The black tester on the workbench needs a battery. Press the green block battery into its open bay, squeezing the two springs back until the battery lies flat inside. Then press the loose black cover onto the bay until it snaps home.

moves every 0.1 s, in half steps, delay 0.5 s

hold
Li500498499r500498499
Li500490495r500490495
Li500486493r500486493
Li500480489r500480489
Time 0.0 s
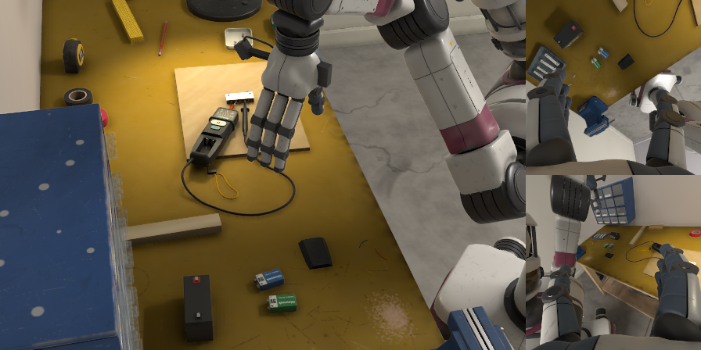C541 R583664579439523424426518565126t500425645i523574647m500574647r477574647e673687668 L514666468500600500554500584126t500576645i523426647m500426647r477426647e563645519

Li500483489r500483489
Li500487491r500487491
L500500500i500490492r500490492
hold
Lt500499500m500501500
L501514496500496503500t500491500m500509500
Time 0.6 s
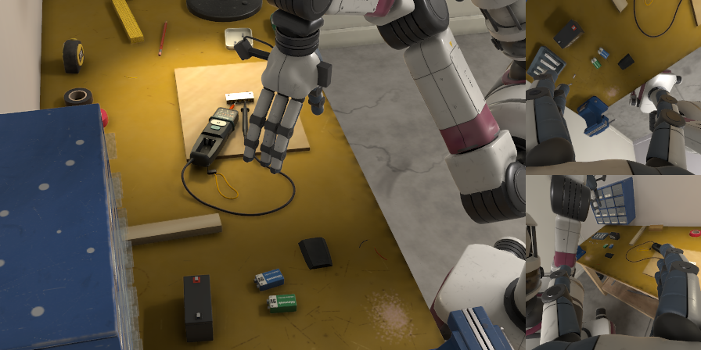C541 R583664579439523424426518565126t500425645i523574647m500574647r477574647e673687668 L514666468500600500554500584126t500576645i523413640m500426647r477413640e563645519

L504534488505490507500t500488500m500512500
L506558479507480511500t500489500m500511500
L508578473508474516500t500491499m500511499e486526530
L510588472508470519500t500492500m500511500e474538533
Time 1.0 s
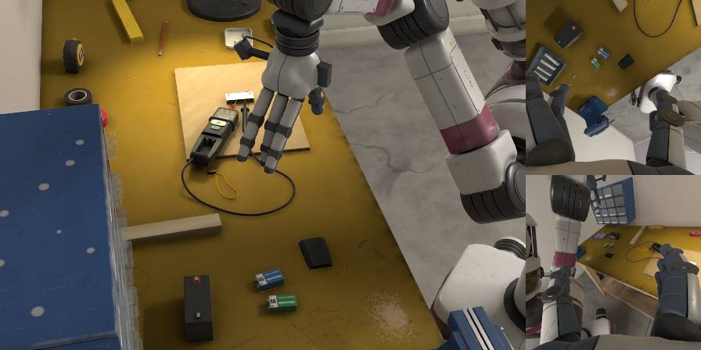C541 R583664579439523424426518565126t500425645i523574647m500574647r477574647e672687668 L514666468500600500554500584126t500576645i523399630m500426647r477399630e563645519

L509592469507470521500t500493500m500511500e464546530
L510592467507470521500t500494500m500512500e463546524
L510592467504470521500t500493500m500512500e471538518
L511592470504470521500t500493499m500512500e465546518
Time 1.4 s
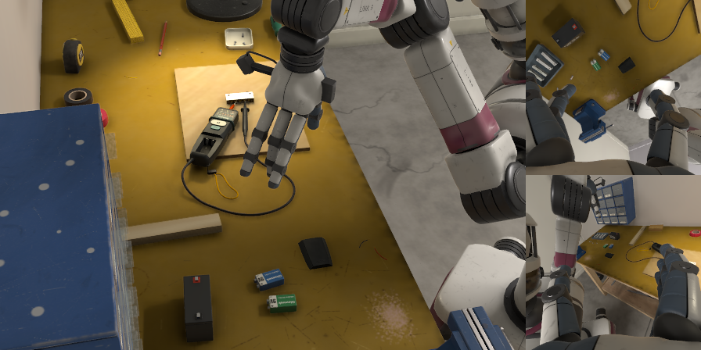C541 R583664579439523424426518565126t500425645i523574647m500574647r477574647e672687668 L515673466495600503547500588111t500565645i523398629m500437647r477398629e564645521

L511592470502470520500t500492499m500505500e456554514
L509594469501468521500t500491500m500505500e463548509
L508592471501468521500t500491500m500504500e475538506
L509580476501474518500t500491500e478530505
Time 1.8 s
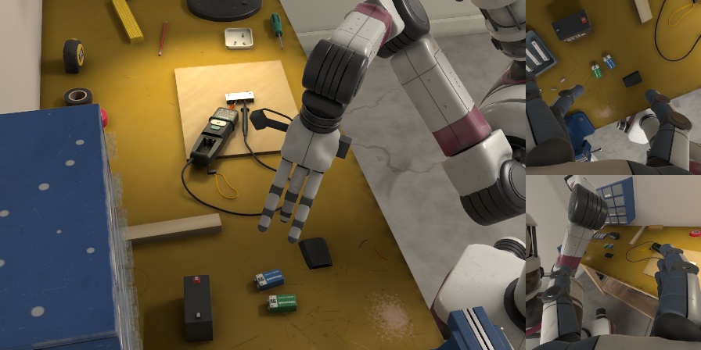C541 R583664579439523424426518565126t500425645i523574647m500574647r477574647e672687668 L516692459479598506527500596091t500558646i523397629m500450647r477397629e557654527

L510562477499478514500t500491500e482526501
L506544487498486509500t500499500i500501501m500506499r500501501
Lt500498500i500499500m500501500r500499500
L500500500t500497500i500501501m500505500r500501501
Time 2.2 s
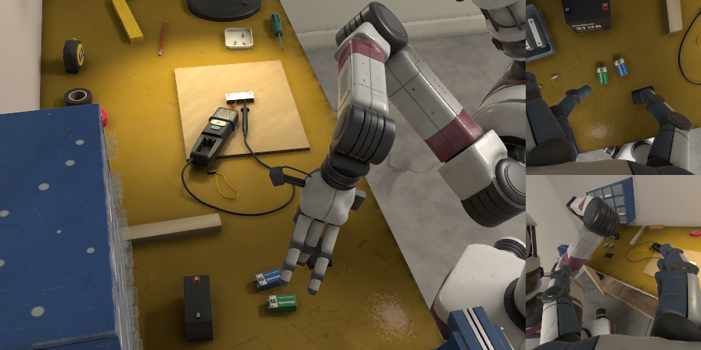C541 R583664579439523424426518565126t500425645i523574647m500574647r477574647e672688669 L518712452463593502505500600073t500550645i523397629m500459647r477397629e550664530

Lt500491499i500505504m500510499r500505504
Lt500499500i500501500m500501500r500501500
L491520498t500493500m500505500
L485546493t500499500m500501500
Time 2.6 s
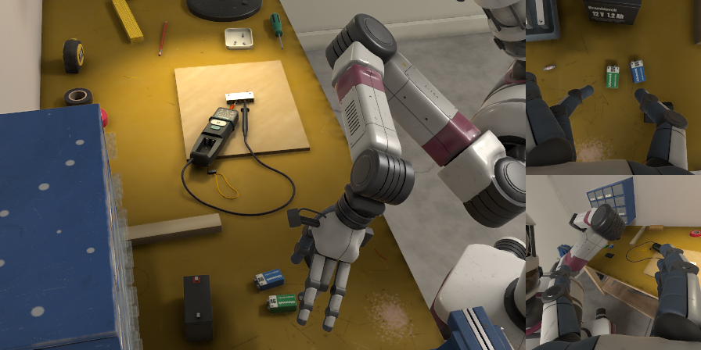C541 R583664579439523424426518565126t500425645i523574647m500574647r477574647e673687668 L519726448454588495489500599061t500542645i523397629m500463647r477397629e545669530

L481558492t500495499i500496496m500507499r500496496
L478550495t500496500i500495495m500503500r500495495e478528493
L484528498t500495500e485520496
L494510498m500500501e493510499
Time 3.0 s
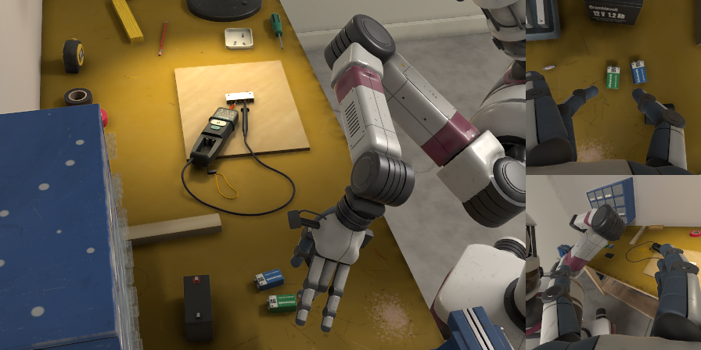C541 R583664579439523424426518565126t500425645i523574647m500574647r477574647e673687668 L519726448453588495489500599049t500537645i523403634m500471646r477403634e545669530

Lt500495500
L500500500t500498500i500495496m500503500r500495496
Lt500493499i500497498m500511497r500497498
Lt500498500i500496496m500504499r500496496
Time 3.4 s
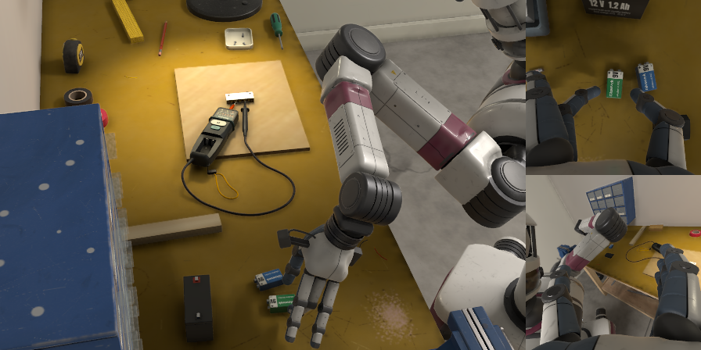C541 R583664579439523424426518565126t500425645i523574647m500574647r477574647e673687668 L515736447453588495489500599043t500534645i523403634m500474646r477403634e541674528

Lt500496500i500497497m500503500r500497497
L500504500t500496501m500501502
L499508502m500502501
Lt500496500m500504500
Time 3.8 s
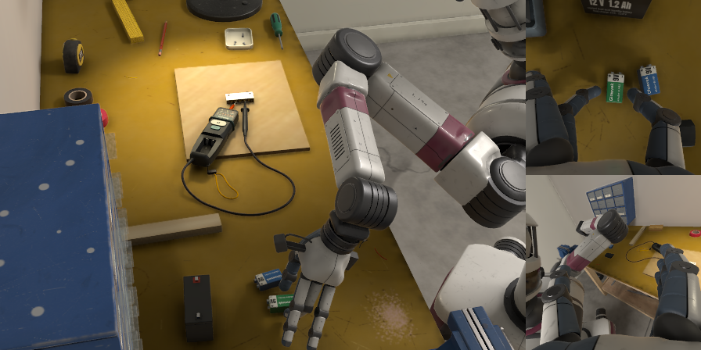C541 R583664579439523424426518565126t500425645i523574647m500574647r477574647e672687668 L515738446453588495489500599038t500530645i523402633m500474647r477402633e540675528

Lt500495500m500505500
Lt500494500m500505500
Lt500496499m500504499
Lt500491496i500504504m500514494r500504504
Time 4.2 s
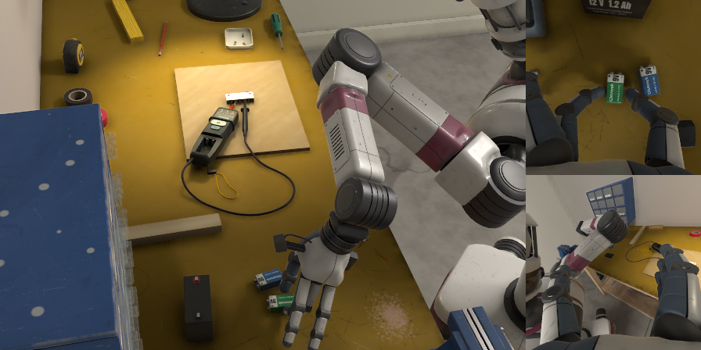C541 R583664579439523424426518565126t500425645i523574647m500574647r477574647e672687668 L514738446453588495489500599029t500526645i523398630m500479646r477398630e540675528

Lt500485494i500506505m500523489r500506505
Lt500484493m500525488
L500496500t500483493i500506505m500525488r500506505
L500478500t500483494i500506505r500506505
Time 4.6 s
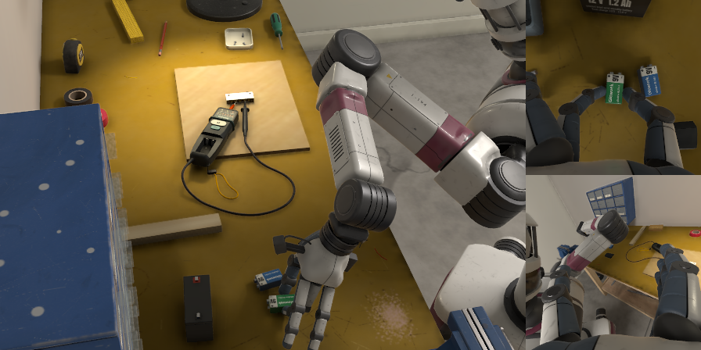C541 R583664579439523424426518565126t500425645i523574647m500574647r477574647e672687668 L514739447453588495489500599023t500522646i523398629m500482647r477398629e540676528

L497458508500506500500i500507505r500507505
L488438528500528500500t500484494i500507505r500507505e526464505
L477426551500550500500e532460508
L471430566500560500500i500504503r500504503e535460510
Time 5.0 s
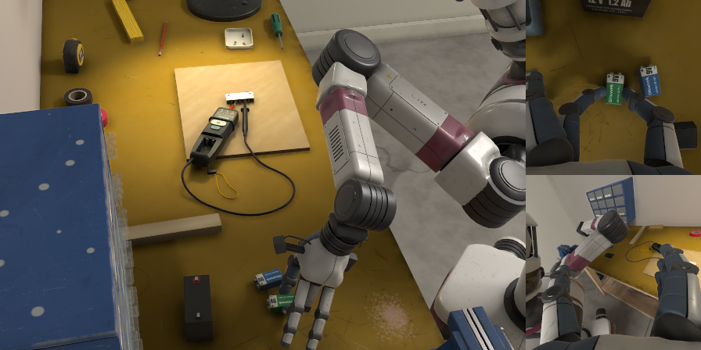C541 R583664579439523424426518565126t500425645i523574647m500574647r477574647e672688668 L514739447453588495489500599020t500521644i523403634m500483646r477403634e540676528

L467444574500562500500e533464506
L461466584500564500500i500501501r500501501e525480510
L456482590502564501500e520490513
L457494593502564501500e514498514
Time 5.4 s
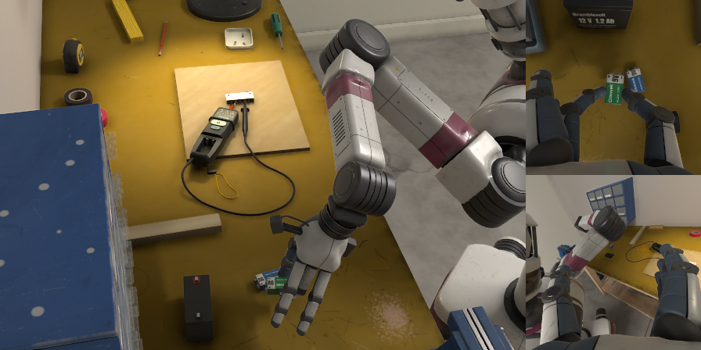C541 R583664579439523424426518565126t500425645i523574647m500574647r477574647e672687668 L513729451453588501502500600020t500521644i523410639m500483646r477410639e543671529

L456498598502564501500e512502514
L453502601502564501500e507506513
L453502601503564500500e501508508
L453500598503564500500e495510503
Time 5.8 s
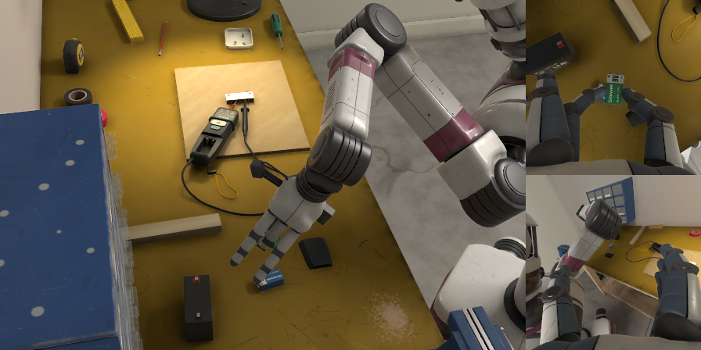C541 R582664579439523424426518565126t500425645i523574647m500574647r477574647e672688669 L505719468459589521546500589020t500521644i523413641m500483646r477413641e550665531

L453500598502562501500e495510503
L452504600502562501500e495496491
L453504601502564501500e490494484
L453506601502564501500e483494476
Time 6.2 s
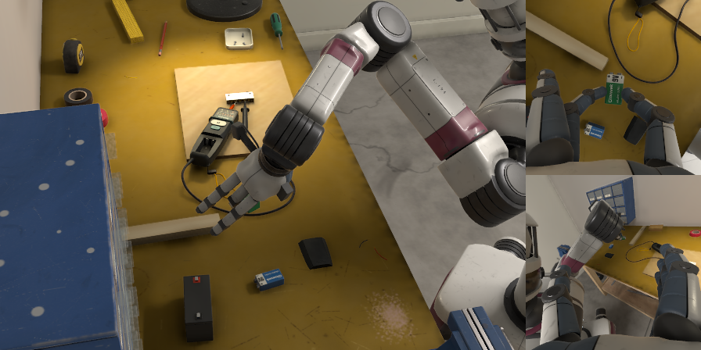C541 R583664579439523424426518565126t500425645i523574647m500574647r477574647e672688668 L496718489473589538582500558020t500521644i523413641m500483646r477413641e553665535

L454510596503560500500e472502470
L461508581502550501500e472512478
L472506557503536502500
L485504532503518502500
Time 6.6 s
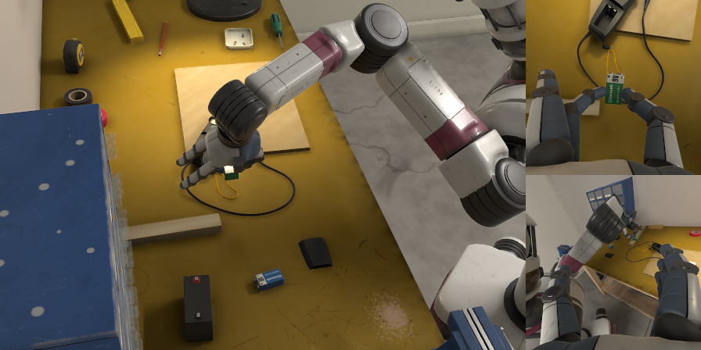C541 R582664579439523424426518565126t500425645i523574647m500574647r477574647e673687668 L487718510494589546599499515020t500521644i523413641m500483646r477413641e552666535

hold
hold
hold
L489514524
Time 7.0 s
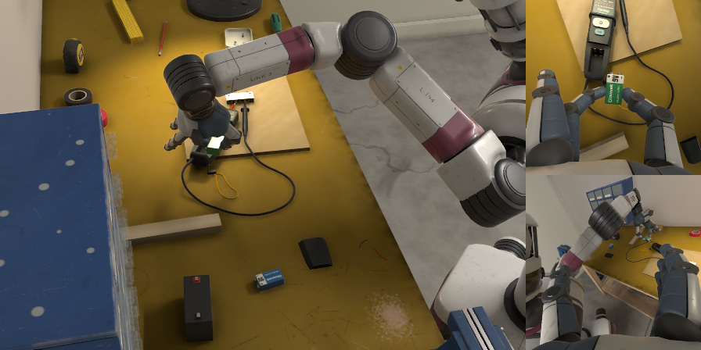C541 R583664579439523424426518565126t500425645i523574647m500574647r477574647e672688669 L479720529513589544597499474020t500521644i523413641m500483646r477413641e547667530

L477528548500498500500
L475536554
L480532545
L490528525
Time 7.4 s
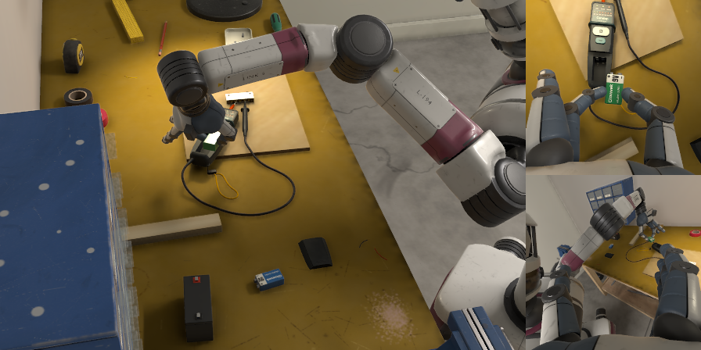C541 R583664579439523424426518565126t500425645i523574647m500574647r477574647e672687668 L478720531514588545595500469020t500521644i523413641m500483646r477413641e545668529

L495526509e495518509
L499518502
L500506500500498500500
hold
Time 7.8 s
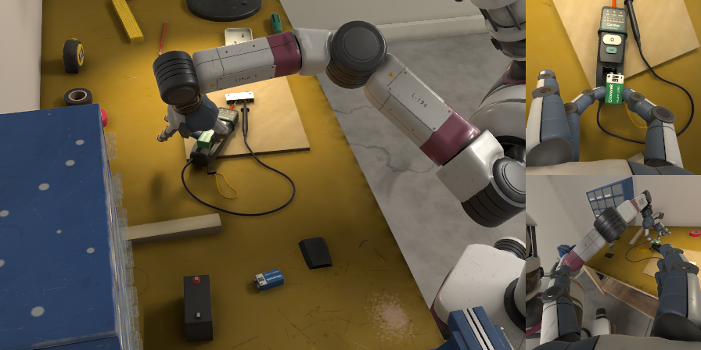C541 R582664579439523424426518565126t500425645i523574647m500574647r477574647e672687668 L474726540514588544595500470020t500521644i523413641m500483646r477413641e544672530

hold
L500502500
L500504500
L502508501
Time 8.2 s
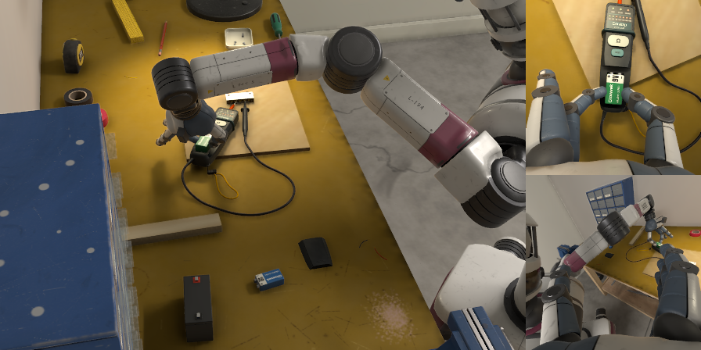C541 R582664579439523424426518565126t500425645i523574647m500574647r477574647e672688668 L473731542514588545595500470020t500521644i523413641m500483646r477413641e543676532

L500512500
hold
hold
hold
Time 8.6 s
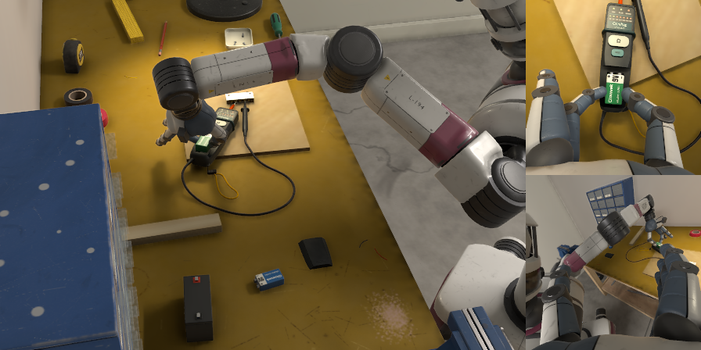C541 R582664579439523424426518565126t500425645i523574647m500574647r477574647e672688668 L473730542514588545596500471020t500521644i523413641m500483646r477413641e543675532

Lt500492497m500513495
L500500500t500501500i500499500m500501500r500499500
Lt500502500m500499500
L500498500t500503500m500498500
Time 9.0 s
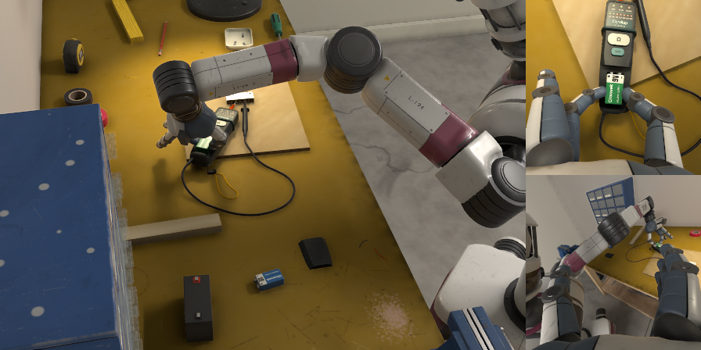C541 R583664579439523424426518565126t500425645i523574647m500574647r477574647e672687668 L473732542514588545596500471020t500521644i523413641m500483646r477413641e543676532

L500486500t500503500m500497500
L496476502t500504500i500501501m500496500r500501501
L488474508t500502500i500499500m500496500r500499500
L479480514i500492494m500496500r500492494
L474492517i500489492r500489492
L474502517t500501500i500491493r500491493
L483504512m500499500r500493494
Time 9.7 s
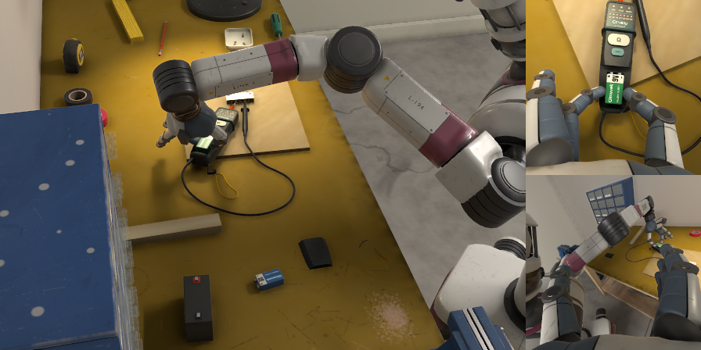C541 R582664579439523424426518565126t500425645i523574647m500574647r477574647e672688669 L473731542514588545596500471026t500524645i523413641m500480646r477413641e543676532

Li500495496r500495496
Li500493494r500493494
hold
hold
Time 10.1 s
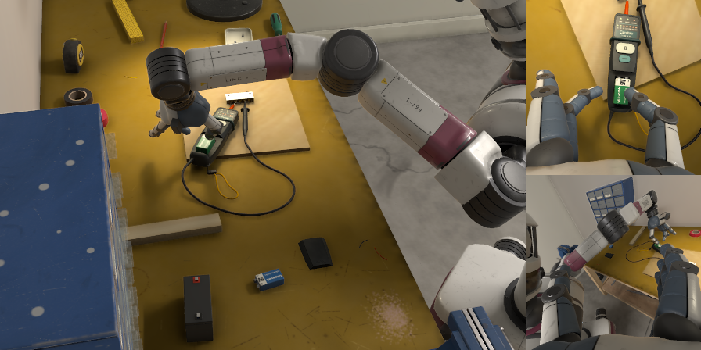C541 R583664579439523424426518565126t500425645i523574647m500574647r477574647e672688668 L469727545514588545596500471032t500526645i523410639m500476646r477410639e540676528

L498508499r500497498
L498514499i500497497
L498518499r500498498
L498520499
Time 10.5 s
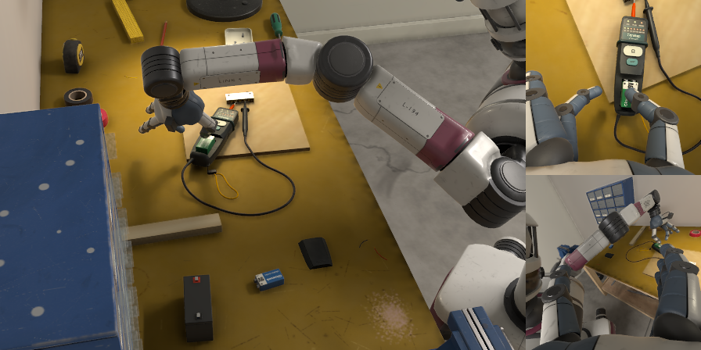C541 R583664579439523424426518565126t500425645i523574647m500574647r477574647e672687668 L467727547514588545596500471034t500527645i523401632m500475646r477400632e538677527

L498524499
L497524500
L499524502500500500500t500501501e498516509
L498524499
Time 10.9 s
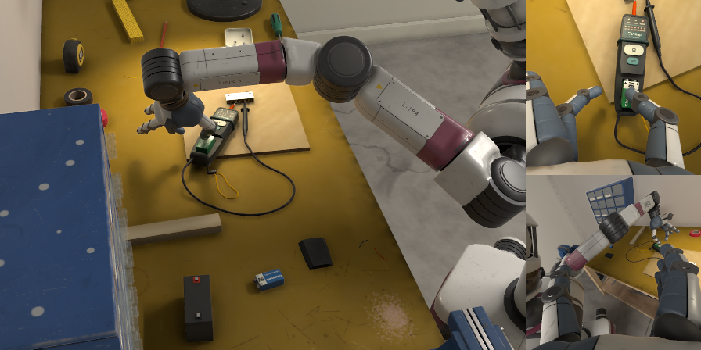C541 R583664579439523424426518565126t500425645i523574647m500574647r477574647e672688668 L467729546514588545596500471034t500527645i523400631m500475646r477398630e538678527

L497524500
L497530500
L494536501t500502502
L492540501t500503502
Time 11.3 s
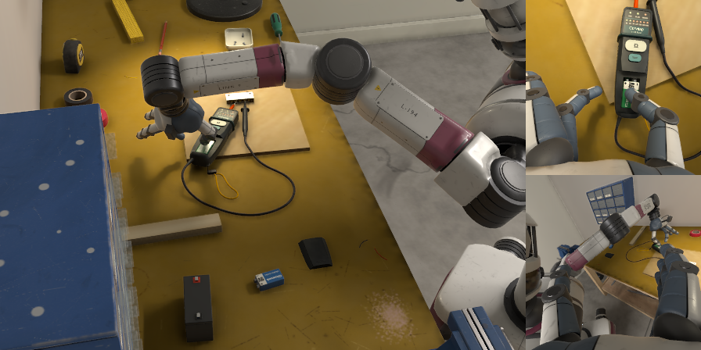C541 R583664579439523424426518565126t500425645i523574647m500574647r477574647e672688668 L467732546514588545596499471034t500527644i523399631m500475646r477397629e538679527

L492540501t500504503
Lt500505503
L492528501t500506504
L493516502
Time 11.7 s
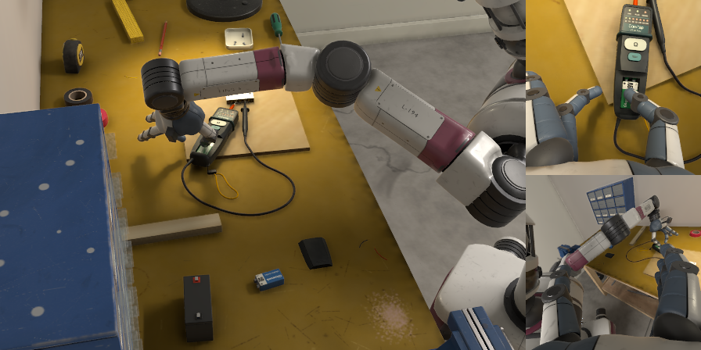C541 R583664579439523424426518565126t500425645i523574647m500574647r477574647e673687668 L467733546515588545596499471032t500525644i523399631m500475646r477397629e537681527

L495504503t500507504
L499492504t500507504
L499476504
L502462504
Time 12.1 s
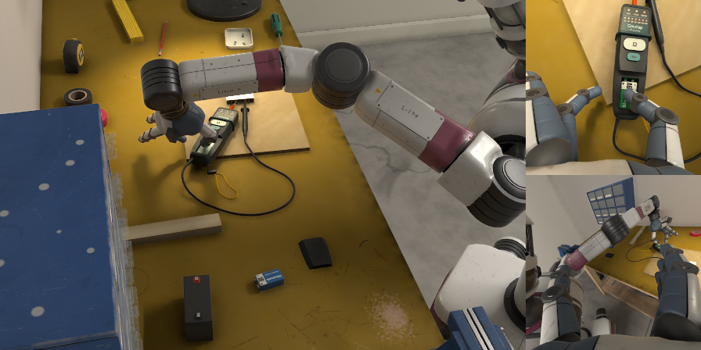C541 R583664579439523424426518565126t500425645i523574647m500574647r477574647e673687668 L468733546516588545596497471031t500524643i523399631m500475646r477397629e536681526

L503468500t500499499
Lt500496498
L497504500
hold
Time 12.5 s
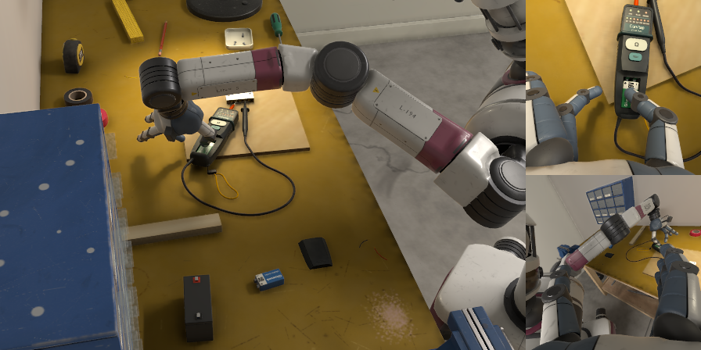C541 R582664579439523424426518565126t500425645i523574647m500574647r477574647e672688669 L467732546516588544596498471034t500527646i523399631m500475646r477397629e537680527

hold
hold
hold
L499506502
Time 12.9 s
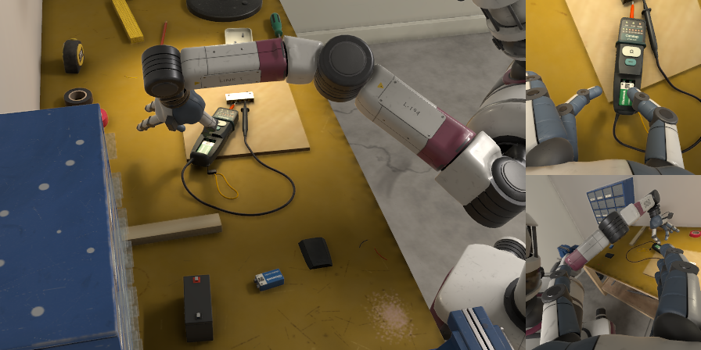C541 R583664579439523424426518565126t500425645i523574647m500574647r477574647e673687668 L467727546514588545596500471037t500529647i523399631m500475646r477397629e538677527

L499508502
hold
hold
hold
